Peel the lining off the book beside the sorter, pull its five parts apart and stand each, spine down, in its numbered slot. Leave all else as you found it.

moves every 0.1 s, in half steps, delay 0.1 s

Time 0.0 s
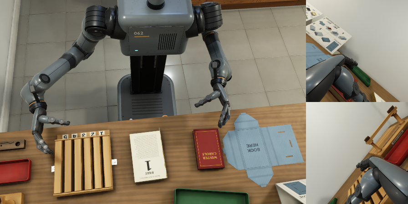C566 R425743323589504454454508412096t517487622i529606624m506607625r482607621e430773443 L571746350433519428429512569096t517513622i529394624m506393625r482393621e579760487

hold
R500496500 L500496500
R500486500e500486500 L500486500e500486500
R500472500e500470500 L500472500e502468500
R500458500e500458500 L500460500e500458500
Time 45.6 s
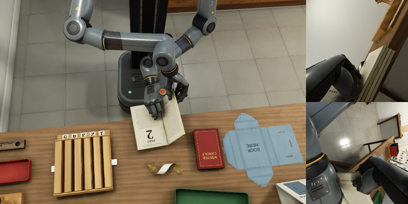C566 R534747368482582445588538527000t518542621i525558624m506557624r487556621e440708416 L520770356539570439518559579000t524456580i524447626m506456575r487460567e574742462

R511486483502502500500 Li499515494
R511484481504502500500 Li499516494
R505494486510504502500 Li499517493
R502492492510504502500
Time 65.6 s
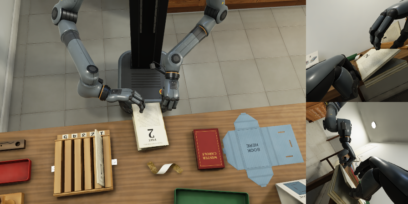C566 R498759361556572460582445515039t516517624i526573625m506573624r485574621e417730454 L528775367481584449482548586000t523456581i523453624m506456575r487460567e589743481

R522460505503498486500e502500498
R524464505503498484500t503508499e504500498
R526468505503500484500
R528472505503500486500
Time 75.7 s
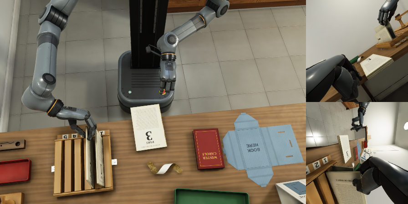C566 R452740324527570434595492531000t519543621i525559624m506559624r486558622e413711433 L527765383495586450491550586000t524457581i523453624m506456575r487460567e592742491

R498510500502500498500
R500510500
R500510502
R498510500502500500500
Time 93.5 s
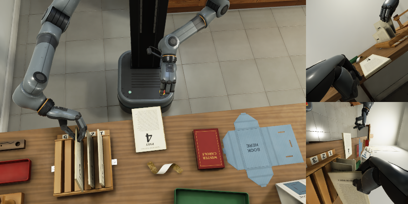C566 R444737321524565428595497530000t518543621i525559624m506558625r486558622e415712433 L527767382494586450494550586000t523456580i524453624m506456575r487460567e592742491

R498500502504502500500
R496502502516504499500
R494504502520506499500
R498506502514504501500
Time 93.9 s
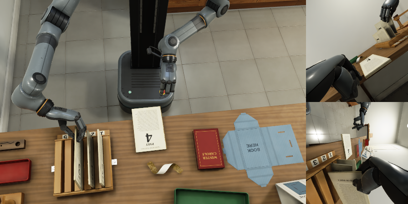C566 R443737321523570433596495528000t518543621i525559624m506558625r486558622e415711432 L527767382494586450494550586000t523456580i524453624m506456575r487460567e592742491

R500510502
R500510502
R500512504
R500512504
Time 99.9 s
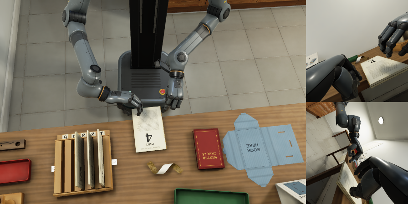C566 R494765359546577457588455515036t517521624i526573625m506573625r485573621e425736458 L532771366479584449485549586000t523456580i524453624m506456575r487460567e592742482

R502512496500504496500 L498508490500504500500
R504522494500508494500 L497514484500508500500
R504528494 L497518486
R502526498 L494520494
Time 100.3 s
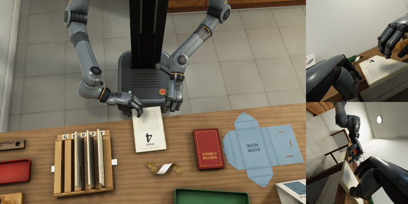C566 R495768359547576456588453512036t517521624i526573625m506573625r485573621e427737458 L531773364478584450488549587000t523456580i524453624m506456575r487460567e592742481

R504518500 L492516500
R506510502 L492510502
R508504502 L492504500
R510502502 L494502500
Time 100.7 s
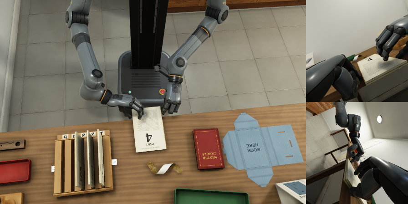C566 R496772359547576455588453512036t517521624i526573625m506573625r485573621e428738458 L529776363478584450488549587000t523456580i524453624m506456575r487460567e590742480

R510500500 L496500500
R508500500
R506496500502500498500 L496498500
R504492500502500496500t501503500
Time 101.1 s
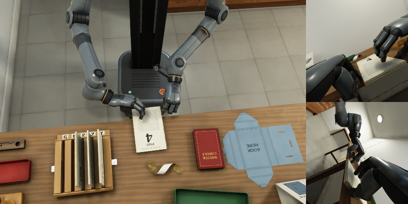C566 R497772359547576455588453512039t516518624i526573625m506573625r485573621e429738458 L529776363478584450488549587000t523456580i523453624m506456575r487460567e590743480

R504486500500500494500
R504478502500500492500t502505500
R506470502500500492500t502507499
R508466502500500490500
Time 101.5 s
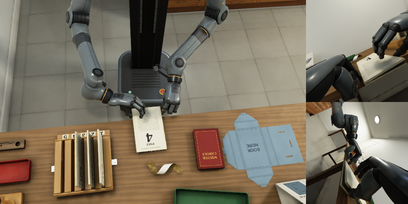C566 R498768359549575456586450511041t516516624i526573625m506573625r485573621e429738459 L529776363478584450488548587000t523456580i523453624m506456575r487460567e590743480

R510462502503498488500t502508499
R512460503503498486500t502509499
R518460503501500484500t502509499
R520462505503500484500t502510499
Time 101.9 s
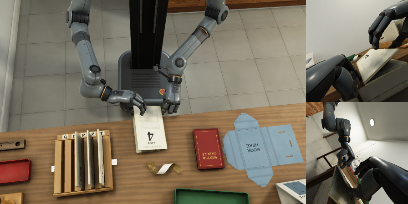C566 R499760359555571457582443511040t516517624i526573625m506573625r485573621e429738459 L529776363478584450488548587000t523456580i523453624m506456575r487460567e590743480

R524462505503498484500t503510499
R528466503503498486500 L494498500
R528472503503498486500t505508500
R530478505503498488500t504503500i500498500m500497500r500497500
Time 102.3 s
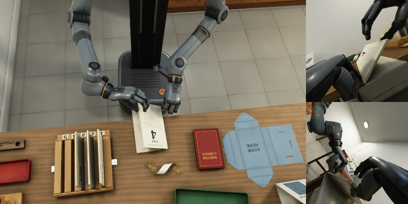C566 R503752359562566457576436510035t515522623i526573625m506573625r485573621e430739459 L530776363478584450488548587000t523456580i523453624m506456575r487460567e590742480

R534494504500500502500t501501500m500498500r501494500 L502496504
R538506504497500518500t499504499i500495499m500497499 L506494510
R530510505493498522500t499507499i500495499m500497499r500496500 L507492516500500498500
R518506503491496520500t500508499i500495499m500496499r500497500 L507494520500500496500
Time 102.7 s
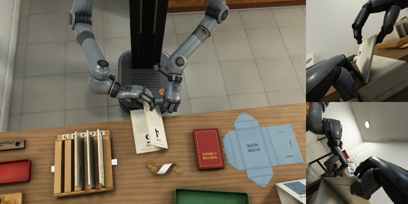C566 R510752360559569458579440511028t518526623i526570624m506571624r486568621e432739458 L529775365478584450488549587000t523456580i523453624m506456575r487460567e590742481

R510508500493494520500t500507499i500496500r500497500 L505494522500500496500
R510506500495494518500t500506499i500496500m500497500r500497500 L503494522500500494500
R512500501495496518500t500506498i500495499m500496499r500497500 L499492530501500488500e513494515
R516494503497498518500t500507498i500495499m500496499r500497500 L492488540499500480500e511496515
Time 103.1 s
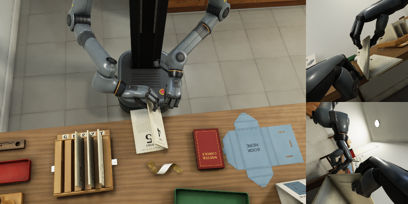C566 R513753361551574456586451517015t517534622i525565624m506567624r486565621e431737454 L530774369481585450490549587000t523456580i523453624m506456575r487460567e592742484

R520490503497500520500t501507498i500495499m500496499r500497500 L486486545499500476500
R518490503497500520500t501506499i500496500m500497500 L480488541499500472500
R518490503497500520500t501506499i500496499m500497500r500498500 L472490531499500470500
R522490503497500522500t500506498i500495499m500497500r500498500 L465494518500500468500
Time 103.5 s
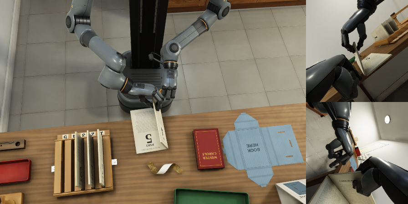C566 R516752361539580455592465518004t518540620i525560623m506562623r486562621e430735451 L528771378497586450500550586000t523456580i523453624m506456575r487460567e593742487

R526492503497500524500t500508497i499493498m500496499r500497500 L460496508500500468500
R528492503497500526500t501509497i499493498m500496499r500497499 L460498500502500468500
R532492506497500530500t501510496i499492497m500496499r500497499 L464498492502500468500
R534494506494500532500t501512495i499492497m500496499r500497499 L471498487499500470500
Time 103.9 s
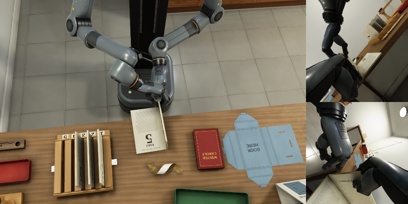C566 R521751362524585453597483519002t518541620i525559623m506560623r486560621e432733445 L520770380518585450512549587000t523456580i523453624m506456575r487460567e585744483

R536496506494500534500t501514495i499491497m500496499 L481500479499500476500
R540498506494500536500t502515494i499490497m500496499 L489500471499500482500
R542500506496500536500t502516494i499489497m500495499 L498500458495502486500e494494458
R540504506496500536500t502517493i499487496m500494498r500497499 L507500444490506490500
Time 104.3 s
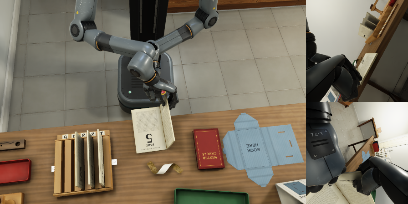C566 R528750363502586450598509519001t518542621i525559624m506559624r486559621e439729436 L517770374532580449520547586000t523456580i523453624m506456575r487460567e578745475

R534504504494502534500t502518492i499486495m500493498 L511504434486508493500
R528504503495502528500t502520491i499485494m500492497 L509508432484508495500
R522504505497500522500t503522490 L509510434488506497500
R516504505499500516500 L507512440492502500500
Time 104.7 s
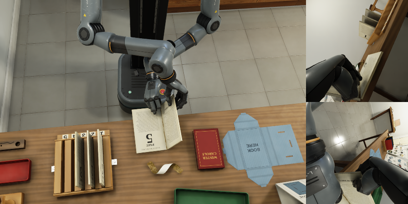C566 R534751363481583447593532518000t518541621i525558624m506558624r486559621e448724428 L519771360534572440527554580000t523456580i523453624m506456575r487460567e579743466

R508502502t503524488i499484493m500492496 L504516464
L502520490
R500498500t503525487i499482492m500491496 L502522504
R502496500498498500500t504526486 L502524506
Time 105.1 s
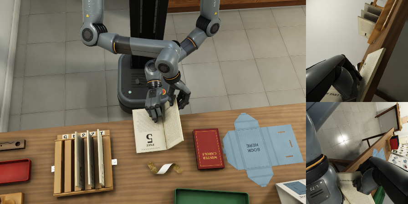C566 R536752363477582447591537518000t518542621i525558624m506558624r486558621e452723426 L520774353534571438527556578000t523456580i524452624m506456575r487460567e578741460

R502496496t504527485i498481491m500490496 L504530506
R502496494t504529485i498480491 L504534504504502500500
R504494490 L504536502
R507492486 L504536500
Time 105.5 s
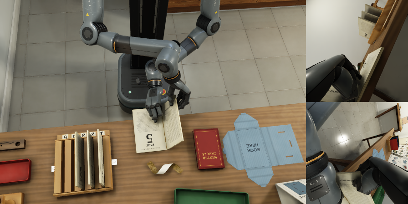C566 R536752363477581446591537518000t518542621i525558624m506558624r486558620e452723426 L520775354533570436527558577000t523456580i524448625m506456575r487460567e578741461

R507490482 L502536498i499508498
R507488480
R509486480502502498500 Li499511496
R509482482504502498500 Li499515495
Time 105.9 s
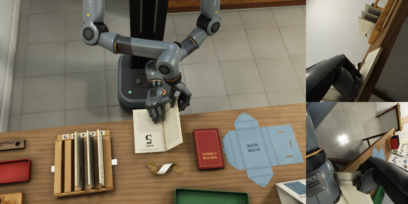C566 R536752361477581447591538518000t519542621i525559624m506558624r486558620e453722425 L520775354532569436527558577000t523456580i524443627m506456575r487460567e579741461

R509482482506502500500 Li499517494
R509482484508504500500e513476479 Li498519493
R508488494510504500500e507474478 Li498520493
R506484500510504500500e505476482 Li498521492
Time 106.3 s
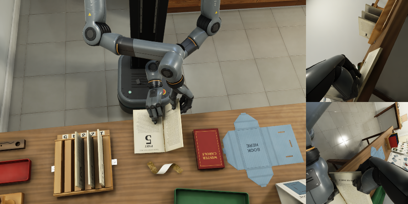C566 R538749358475584451591537518000t518542622i525559624m506558625r486558621e456718422 L520775354532569436526559576000t523456580i524443627m506456575r487460567e578741461

R508484506510502500500e507484488 Li498522492
R508482510508502500500t504529483i498479490m500489494r500498500 Li498521492
R509480512 Li498521491
R504488508504502500500 Li498519492
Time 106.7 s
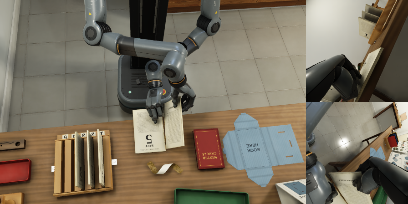C566 R539746360474586456591537518000t517542622i525558624m506558625r486559621e457715419 L520775354532569436527559576000t523456580i524447626m506456575r487460567e578741461

R500496502 Li498520492
R500496500 Li498521491
hold
Li498522490
